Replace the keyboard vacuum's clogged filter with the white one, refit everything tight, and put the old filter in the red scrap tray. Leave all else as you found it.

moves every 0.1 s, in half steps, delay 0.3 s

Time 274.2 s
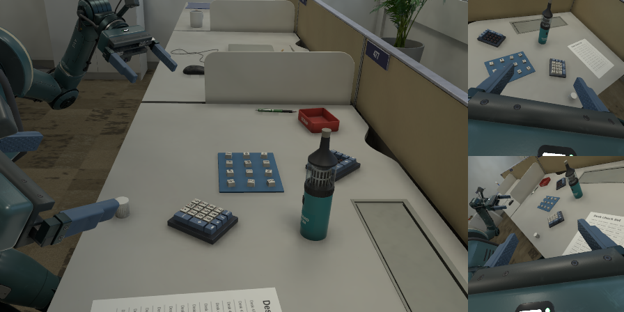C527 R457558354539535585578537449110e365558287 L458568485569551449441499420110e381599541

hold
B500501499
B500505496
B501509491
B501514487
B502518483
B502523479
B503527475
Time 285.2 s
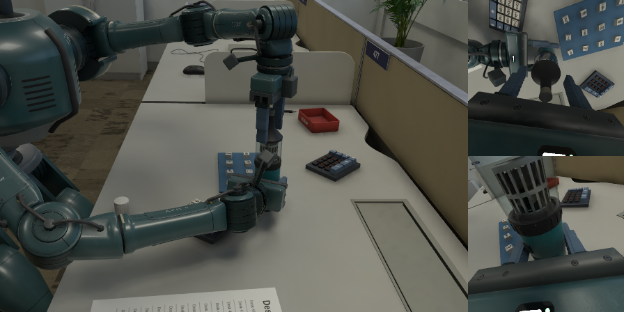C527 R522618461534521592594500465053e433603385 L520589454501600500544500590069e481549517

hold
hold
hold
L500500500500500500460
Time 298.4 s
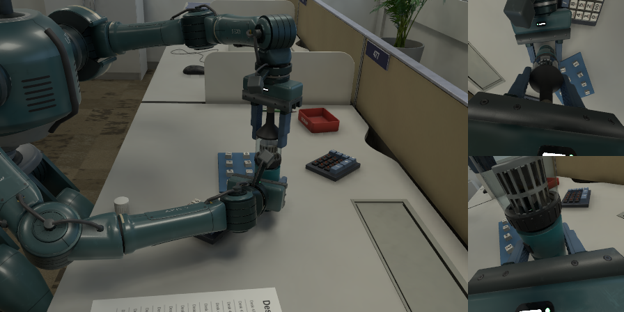C527 R522618461534521592594500465053e433603385 L520593454501600500416501554053e481550518

L500498500500380500500
L502498499500382500500
L502498499500380500500
L502498499499380498500
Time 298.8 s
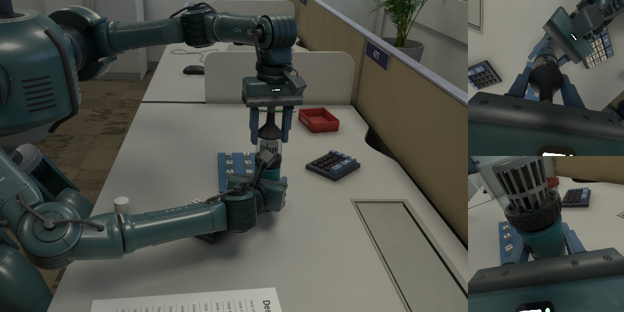C527 R522618461534521592594500465053e433603385 L520593454501600500405500469053e481549518

L500498500499380498500
L502498499500382500500
L502498499500380500500
L500498500500386500500
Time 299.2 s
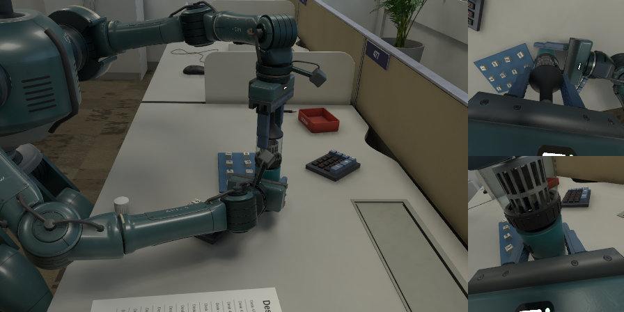C527 R522618461534521592594501465053e433603385 L519593454500600500462500407053e481549517

L501498502499414498500
L501498502500448500500
L500496500500476500500
L500492500
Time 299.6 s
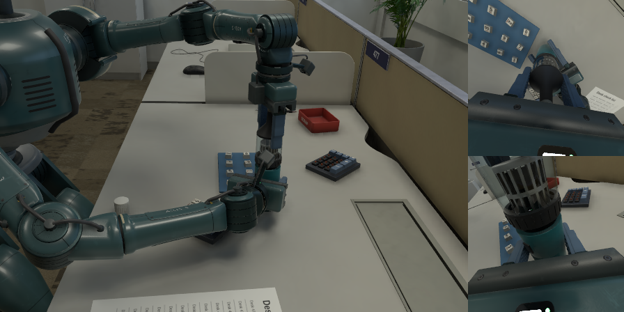C527 R522618461534521592594501465053e433603385 L520593454501600500546500411053e481548517

L500488500
L500490500
L500494500
hold
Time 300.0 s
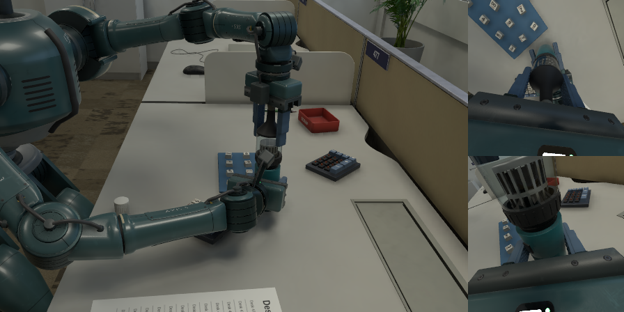C527 R522618461534521592594500465053e433603385 L520592454501600499566499425053e480547518

hold
hold
L500486500
L502468499
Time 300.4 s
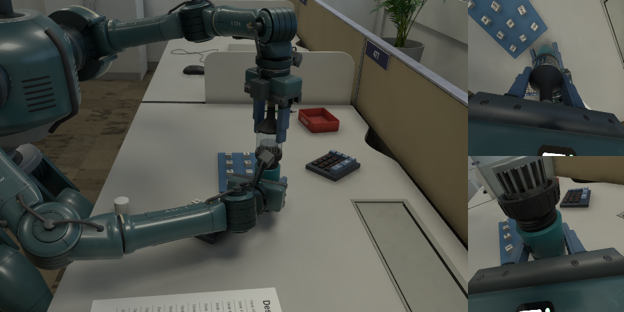C527 R522618461534521592594500465053e433603385 L520590454501600499566499425053e480546518

L500448500
L494438502500504500500
L472440510500518500500
L447458520500534500500
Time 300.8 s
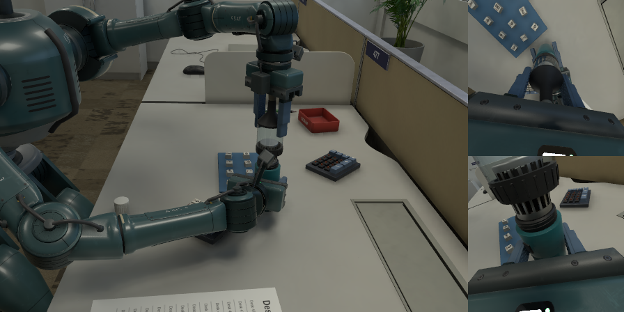C527 R522618461534521592594500465053e433603385 L520586454501600500566499425053e480545517

L427492530501548502500
L413522531501556502500
L408544535501560502500
L408554535501560502500e505522565
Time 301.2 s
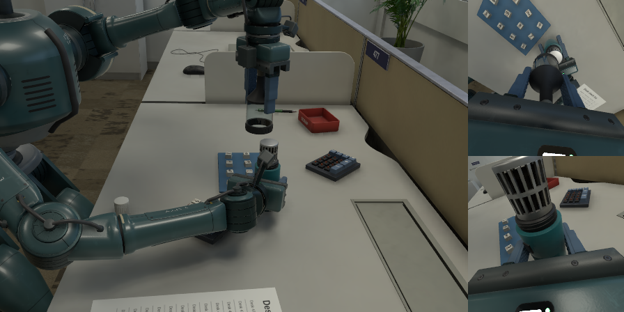C527 R522618461534521592594500465053e433603385 L514576456501600499555499417053e479539521

L414566533501556502500
L419576530501550502500
L436580523501540502500
L453580517501530502500
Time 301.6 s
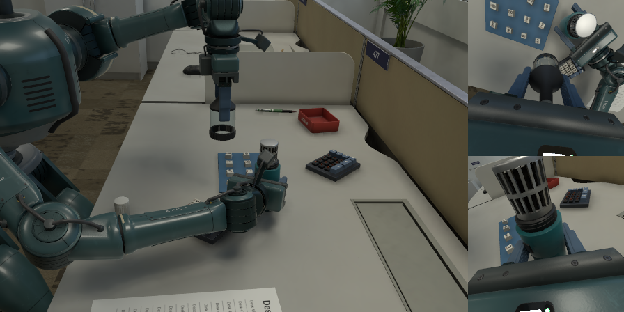C527 R522618461534521592594500465053e433603385 L493584464501600500511499401053e480542536

L468584511501520502500
L477584508501514502500
L489580505
L496570501
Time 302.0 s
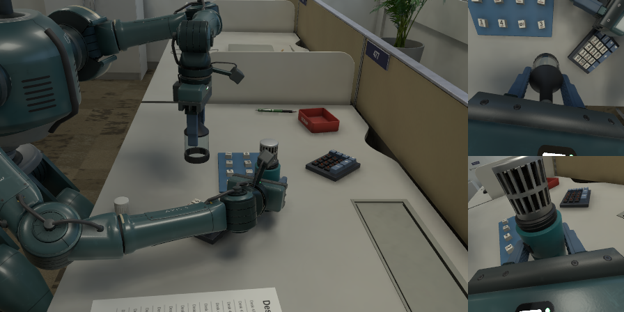C527 R522618461534521592594500465053e433603385 L482599469501600500486500401053e481550543

L498550501
L498530501
L500512500
hold
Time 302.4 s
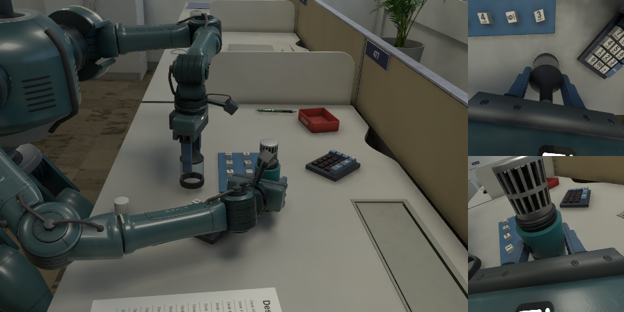C527 R522618461534521592594500465053e433603385 L479618470500600500480500402053e482559544

hold
L502502499500502500523
hold
L500500500
hold
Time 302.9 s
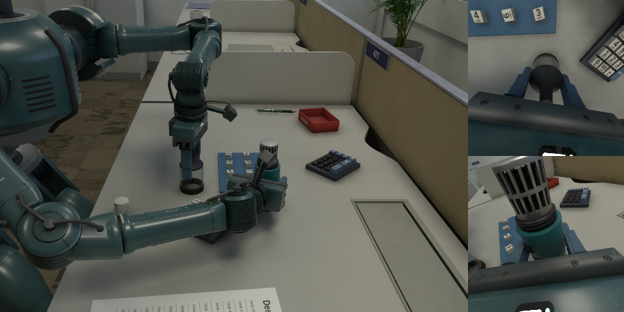C527 R522618461534521592594500465053e433603385 L478620470500600500480500402053e482561544

hold
hold
L500494500
L500482500
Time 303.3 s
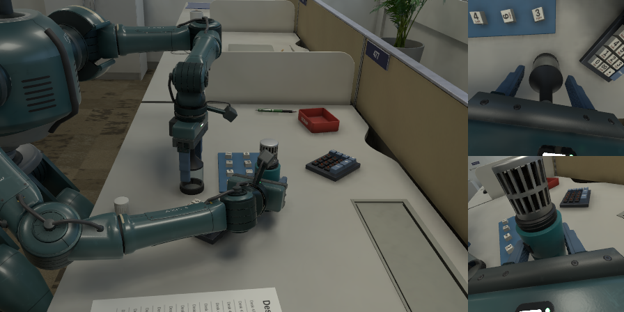C527 R522618461534521592594500465053e433603385 L479620470500600500479500402076e482561544

L500460500
L502436499
L502420499e496454499
L502414499
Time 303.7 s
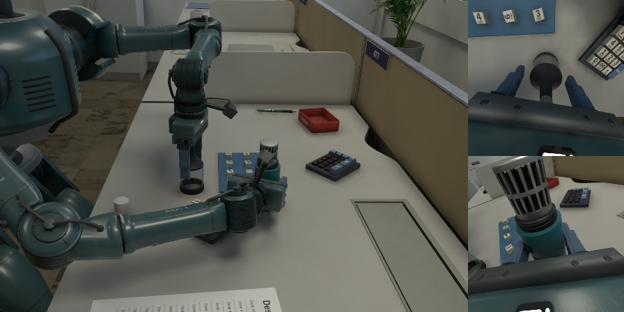C527 R522618461534521592594500465053e433603385 L478617470500600500479500402076e482560544

L515414494497502495479
L540416485493508487500
L570430475490516478500
L598456466485522469500
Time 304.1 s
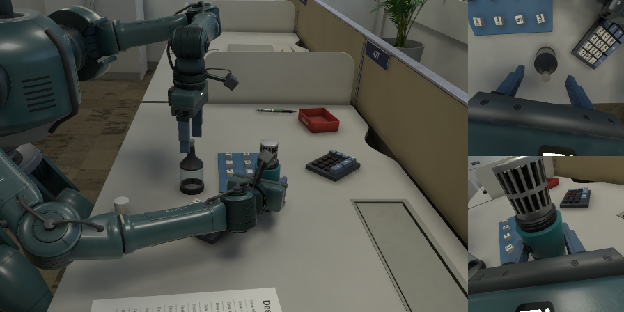C527 R522618461534521592594500465053e433603385 L479600470501600500479500402074e481552544

L615478459484526463500
L621490456485528459500
L609506459488524462500
L587524469492520469500
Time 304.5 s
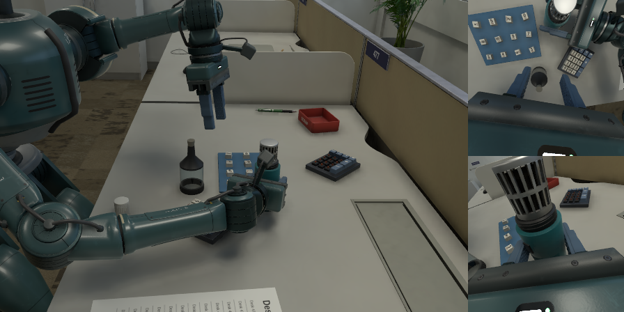C527 R522618461534521592594500465053e433603385 L492588465515599492469497405055e480546543

L562540477494512479500
L539548481
L523546486
L514534490
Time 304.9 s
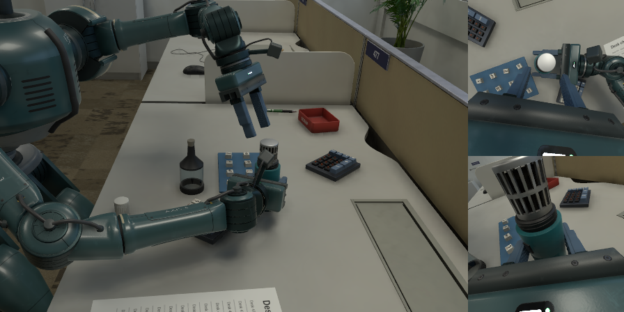C527 R522618461534521592594500465053e433603385 L516589456538590478451500413055e481549541

L509520495e501504496
L504510499e500498500
hold
hold
